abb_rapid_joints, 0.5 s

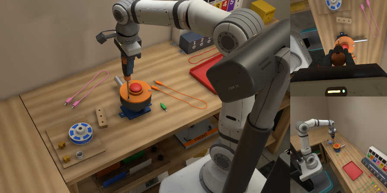R joints -17 5 104 0 69 112, 480 127 1121, 1 0 -100, 100 -9 1, 31. Torso joints 470. Base. Camera -334 593 1920, 59 -39 -71, -53 -84 2
MoveAbsJ [-16.8,5.5,104.3,-0.1,69.4,111.9], vmax, fine, tool0;
g_MoveTo 31.5;
Set_torso [469.6];
Set_base [0.0,0.0,0.0];

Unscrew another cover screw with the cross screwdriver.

MoveAbsJ [-16.9,5.2,105.2,-0.5,69.1,44.6], vmax, fine, tool0;
g_MoveTo 21.9;
Set_base [0.1,-0.1,0.0];
